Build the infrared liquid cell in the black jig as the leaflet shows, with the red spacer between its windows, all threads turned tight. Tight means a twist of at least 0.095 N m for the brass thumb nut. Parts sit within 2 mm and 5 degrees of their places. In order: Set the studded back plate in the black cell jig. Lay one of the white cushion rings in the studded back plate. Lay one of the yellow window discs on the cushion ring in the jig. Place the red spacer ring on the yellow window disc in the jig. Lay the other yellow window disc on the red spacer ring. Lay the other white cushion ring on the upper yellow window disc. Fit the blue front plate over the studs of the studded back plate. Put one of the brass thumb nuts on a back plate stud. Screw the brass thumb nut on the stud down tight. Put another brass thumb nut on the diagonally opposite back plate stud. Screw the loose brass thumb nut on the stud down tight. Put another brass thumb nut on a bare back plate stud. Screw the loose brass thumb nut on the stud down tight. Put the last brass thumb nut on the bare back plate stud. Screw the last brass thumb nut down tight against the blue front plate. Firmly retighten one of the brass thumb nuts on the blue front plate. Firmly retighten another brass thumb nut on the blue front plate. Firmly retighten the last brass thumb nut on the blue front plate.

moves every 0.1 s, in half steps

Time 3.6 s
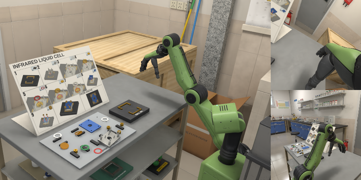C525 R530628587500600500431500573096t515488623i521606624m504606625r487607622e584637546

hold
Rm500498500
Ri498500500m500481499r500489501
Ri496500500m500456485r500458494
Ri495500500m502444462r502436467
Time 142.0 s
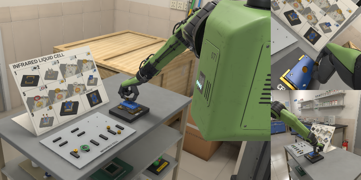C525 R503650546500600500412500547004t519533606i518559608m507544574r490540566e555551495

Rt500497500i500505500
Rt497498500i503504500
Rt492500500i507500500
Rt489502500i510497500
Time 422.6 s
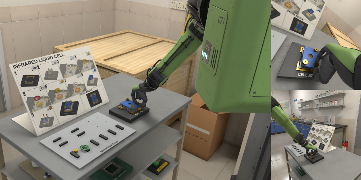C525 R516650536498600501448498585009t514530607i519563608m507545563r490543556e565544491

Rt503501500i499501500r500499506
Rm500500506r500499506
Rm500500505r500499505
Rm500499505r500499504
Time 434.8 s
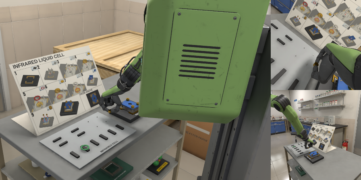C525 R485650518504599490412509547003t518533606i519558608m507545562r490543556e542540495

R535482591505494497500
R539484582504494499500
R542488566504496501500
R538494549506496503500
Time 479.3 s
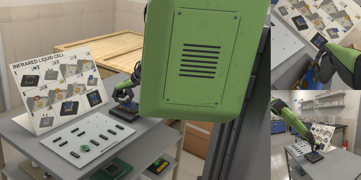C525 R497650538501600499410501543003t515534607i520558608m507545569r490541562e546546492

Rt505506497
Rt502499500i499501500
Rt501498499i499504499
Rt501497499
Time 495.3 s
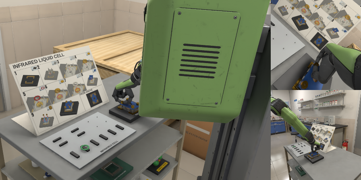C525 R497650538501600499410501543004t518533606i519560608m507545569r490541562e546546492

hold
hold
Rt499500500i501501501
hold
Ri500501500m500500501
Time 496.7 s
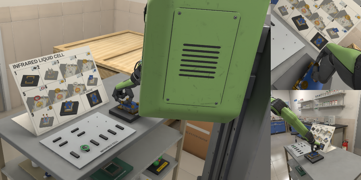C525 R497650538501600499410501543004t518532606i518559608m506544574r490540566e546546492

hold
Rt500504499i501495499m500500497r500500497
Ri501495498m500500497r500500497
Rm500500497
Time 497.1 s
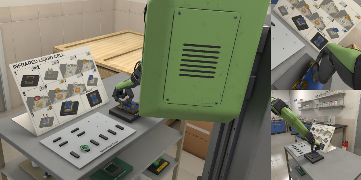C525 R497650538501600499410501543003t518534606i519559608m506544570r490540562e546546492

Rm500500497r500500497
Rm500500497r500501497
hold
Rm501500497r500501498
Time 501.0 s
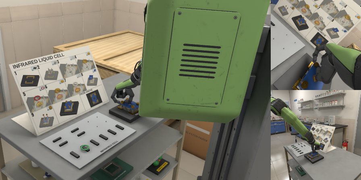C525 R497650538501600499410501543001t507535606i529558608m506544569r490542562e546546492

Rt505508499i495492498
Rt506506499
hold
Rt506504498i497496497
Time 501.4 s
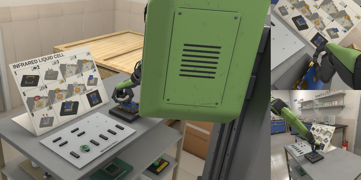C525 R497650538501600499410501543000t510537607i526556608m506544569r490542562e546546492

Ri496496497
Rt507504497i496496497
Rt507504497i496496497
Rt507505497i496495497
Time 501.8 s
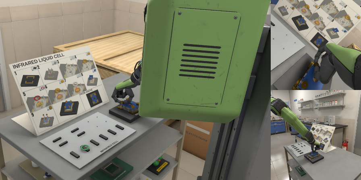C525 R497650538501600499410501543001t514535607i522558609m506544569r490542562e546546492

Rt506505497
Rt506506497
Rt503499499i498500499
Rt503499499i499503499
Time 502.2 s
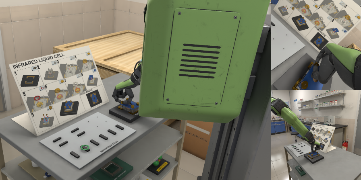C525 R497650538501600499410501543003t518533606i519559608m506544569r490542562e546546492

Rt502498499i499505499
Rt500498500i501504500
Rt495499500i505502500
Rt490501500i509498500
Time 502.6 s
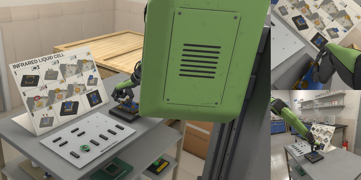C525 R497650538501600499410501543007t516531606i521563608m506544569r490542562e546546492

Rt489502500i510496500
Rt493503500i506495500
Rt499505499i500494499
Rt504507499i496493498
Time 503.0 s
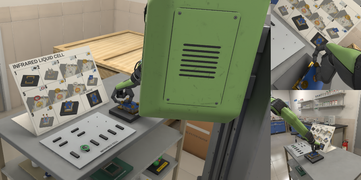C525 R497650538501600499410501543000t508536606i528557607m506544569r490542562e546546492

Rt505508499i495492498
Rt505505499i496495498
hold
Rt506504498i496496497
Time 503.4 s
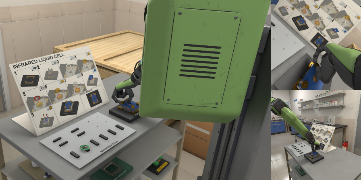C525 R497650538501600499410501543000t509537606i526556608m506544569r490542562e546546492

Rt507503498i496496497
Rt508504497i496496497
Rt509504497i496496497
Rt508505497
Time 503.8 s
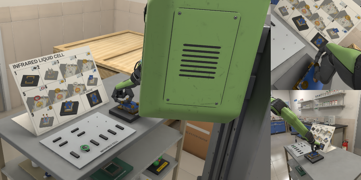C525 R497650538501600499410501543001t513535606i521559609m506544569r490542562e546546492

Rt508505497i498495497
Ri499494497
Rt504503498i499495497
Rt503500499i499500499
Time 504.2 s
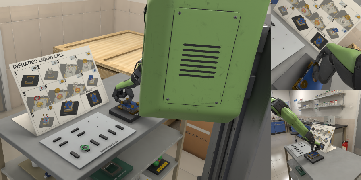C525 R497650538501600499410501543002t516534606i518559608m506544569r490542562e546546492

Rt503497500i499504500
hold
Ri500503500
Rt500499500
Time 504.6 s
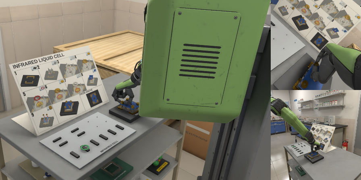C525 R497650538501600499410501543007t519531606i518563608m506544569r490542562e546546492

Rt499500500
Rt500501500
Rt500499500m500500502r500500501
Rt499498501i499501500m500500505r500499504
hold
R500500500t499497500i500503499r500499503
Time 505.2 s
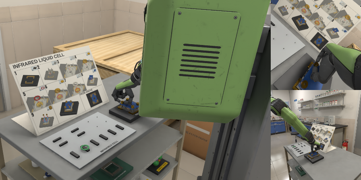C525 R497650538501600499410501543009t518530607i517565608m506543574r490541565e546546492

hold
Ri500501500
hold
R500502498
hold
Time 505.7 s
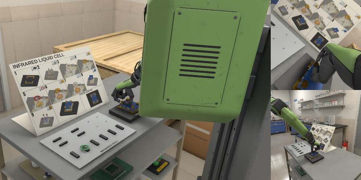C525 R497651538501600499410501543012t518528606i518566608m506544574r490540566e546547492

hold
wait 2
R500502500
hold
R500500500502500500500
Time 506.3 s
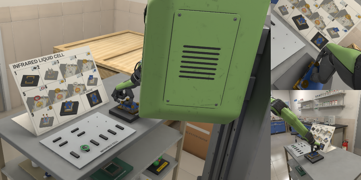C525 R497651538501600499410501543012t518528606i517566608m506544574r490540566e546547492

R500500500500500500500
hold
hold
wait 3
Rt500504501i501495500
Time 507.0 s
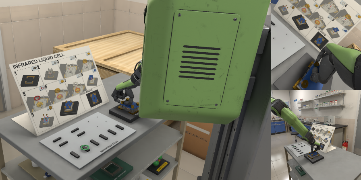C525 R497651538501600499410501543012t518528606i517566608m506544574r490540566e546547492

R498500500
Ri500495500
Rt500503500i500499499
R500502500i500500499
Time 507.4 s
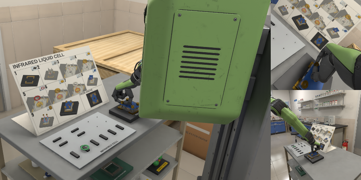C525 R497651538501600499410501543006t517532606i518562608m506544574r490540566e546547492

Rt500502500
Rt500499499i500497499
R500502500t500501499i500494498m500500498r500500498
Rt500504498i501492497m500500497r500500497
R500502498502500500500m500500497
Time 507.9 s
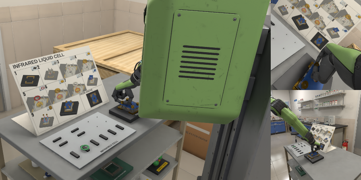C525 R497651538501600499410501543005t517532606i518561608m506544573r490540564e546547492

Rt501506498i502492497m500500497r500500497
R502502498500500500500m500500497r500500497
R502502498m500500497
Rm500500497r500500497
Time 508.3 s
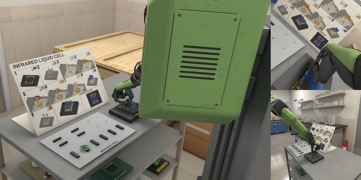C525 R497651538500600499410501543005t518533606i519561608m506544569r490540561e546547492

hold
Rm500500497r500501497
hold
Rm500500497r500501498
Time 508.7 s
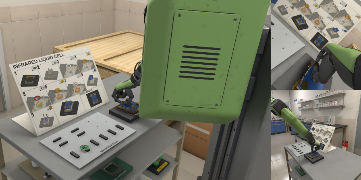C525 R497651538500600499410501544005t518533606i519561608m506544566r490541558e546547492

R502502498
hold
Rm500501499r500501499
hold
hold
R500500500500500500500
hold
hold
hold
R500500500
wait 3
Rt500504498i500495497
Rt500501499i500498499
Rt500499500i500501500
Rt500497501i500502500
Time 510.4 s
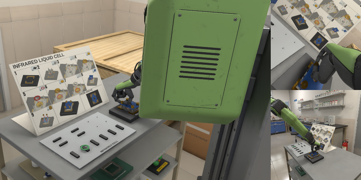C525 R497651538500600499410500544006t518532606i519561608m506545563r490543556e546548492

Ri500502500
Rt500498500
hold
R500498498498498500500
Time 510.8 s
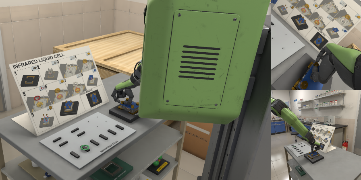C525 R497651538500600499410501543009t518530606i519563608m506545563r490543556e546547492

R501496496498496500500
R500496498t500501500i500501500m500499503r500499502
Rm500500506r500499505
Rt499500501i499500500m500500506r500497506
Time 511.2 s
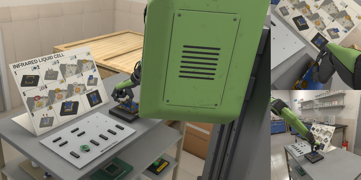C525 R497650538501600498409501542008t518531606i518564608m506544567r490541559e546547492

Rm500500506r500498506
Rt499504501i500495500m500499506r500499506
Rt500505500
Ri501495500
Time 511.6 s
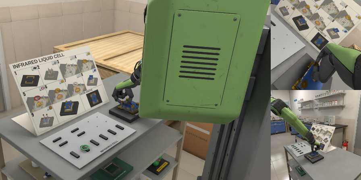C525 R497650538501600498409501542004t517533607i518560608m506543574r490540566e546547492

Rt500498499i500499499
Rt501505496i501493496m500500499r500501499
Rt501512493i502488492m500500497r500500497
Rt502516492i503485491
Rm500500497r500500497
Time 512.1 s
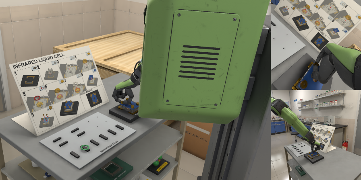C525 R497651538501600498409501542002t517534606i518559607m507543572r490540564e546547492

Rt502516492i503484491m500500497r500500497
Rm500500497
Rm500500497r500500497
Rm500500497
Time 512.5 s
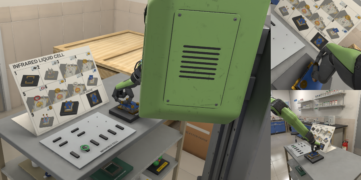C525 R497650538500600499409501542002t518534606i519559608m507543568r490540560e546547492

R498500498500502498500m500500497r500501497
R500500498499512496500
R500498498495522495500t502516491m500501497r500501498
R500498498497528493500
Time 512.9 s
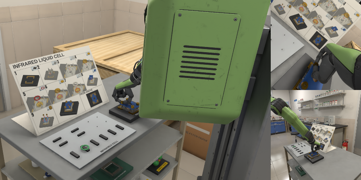C525 R497650538502600497413503549002t517534606i520559608m507543565r490541557e545545493

R500500498499530494500
R500498498501530496500m500501499r500501499
R502498498501528496500
R502500498502528498500
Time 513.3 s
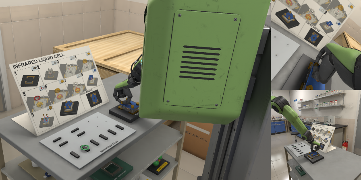C525 R497650538504600496426506567003t516534606i520559608m507545563r490542556e544542495

R502500498504528499500
R502498498504528501500t504515492i502486492r500501499
R502498498504528503500i502485491
R502500498505528505500t505516491i503484490
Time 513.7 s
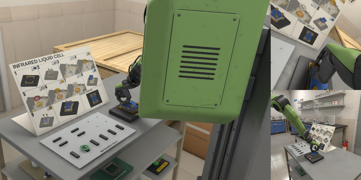C525 R497650538503600498441503581003t515534606i518558608m507545563r490543555e543540495

R504500499505526507500
R504498499501516504500
hold
hold
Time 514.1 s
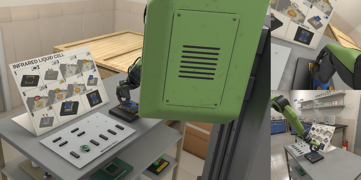C525 R497650538499600500451500587003t515534606i519558608m507545563r490543555e544541495

hold
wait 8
Rt507516491
hold
hold
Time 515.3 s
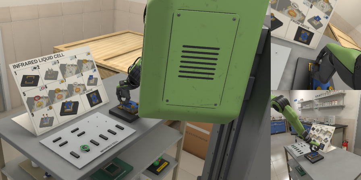C525 R497650538499600500451500587003t515534606i519558608m507545563r490543555e544541495

Rt503508496i501492495
Rt499500500i500499500
Rt499498500i500501500
Rt499497500i500503500
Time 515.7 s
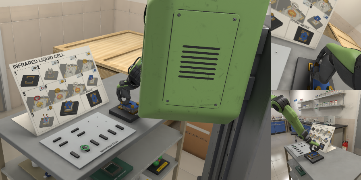C525 R497650538500600500451500587005t515533606i518560609m507545563r490543555e544541495

Rt500496500i500504500
Rt500498500
Ri500502500m500500501r500500501
R498500500t502500500i500501499m500499505r500498505
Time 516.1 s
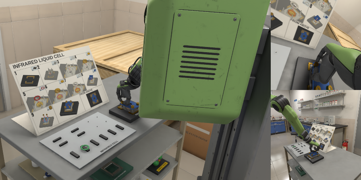C525 R497650538500600500451500587009t515530606i518563609m507545563r490543556e544541495

Rm500498507r500499505
Rt502500500m500498508r500499505
Rm500500506r500499505
Rm500501504r500499505
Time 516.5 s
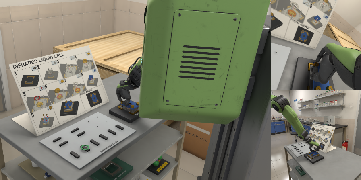C525 R497650538499600500451500587008t517530606i518564608m507543572r490541563e544541495

Ri499500500r500499504
Rm500500502
hold
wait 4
R502488502501496492500t501499500i500501500
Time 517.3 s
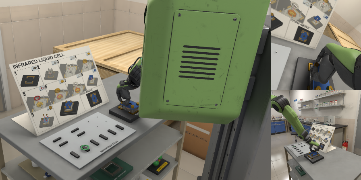C525 R497650538499600500451500587008t517530606i518564608m507543574r490541566e544541495

R501480504500490486500
R499486504491486490500t500499500i500501500
R501496504482484497500
R507496507482482499500
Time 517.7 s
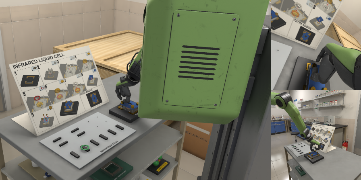C525 R498648539506600495443507582010t517529606i518565608m507544574r490541566e537535497

R510494510486480498500
R512494514494476499500
R511498516502472498500
R511500518504470503500
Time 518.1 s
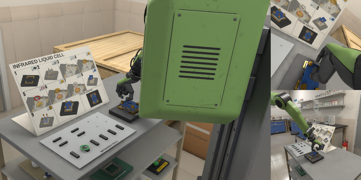C525 R500647541508599491430512570010t517529606i518565608m507544574r490541566e539536497

R511500516503470507500
R513502516504470511500
R513506516508470512500
R510514512512474512500
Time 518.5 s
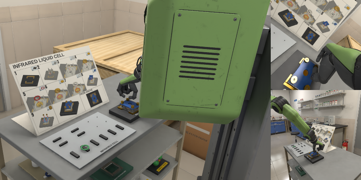C525 R503647545504600496416505553010t517529606i518565608m507544574r490541566e545544494

R503520505514480511500
R500516500509488508500
R500506500504496503500
hold
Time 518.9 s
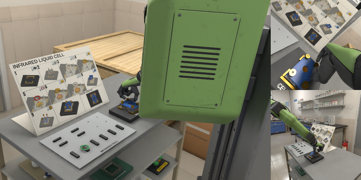C525 R503650546498600503411497545010t517529606i518565608m507544574r490541566e547551491

hold
Rt500504500i500496500
Rt500505500i500495500
hold
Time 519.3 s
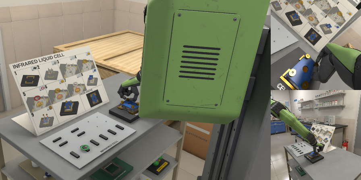C525 R503650546498600503411497545005t517532606i518561608m507544574r490541566e547551491

Rt501500500i500495500
Rt500497500i500495500
Rt500499499i500498499
Rt500504498i501496497m500500497r500500498
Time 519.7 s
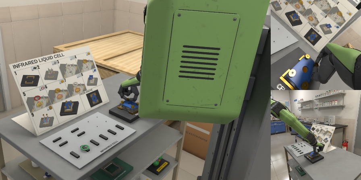C525 R503650546499600503411497545005t517531606i518559608m507544574r490541566e547550491

Rt501508496i502494495r500500497
Rt501505498i501495497m500500497
Rt501506498i501493497m500500497r500500497
Rm500500497r500500497
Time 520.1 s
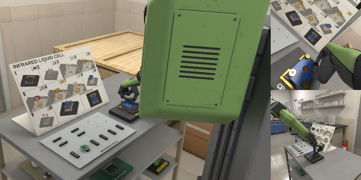C525 R503650546498600503411497545003t518533606i518558608m507544570r490541562e547551491

Rm500500497
Rm500500497r500500497
Rt501506497m500500497
Rm500500497r500501497
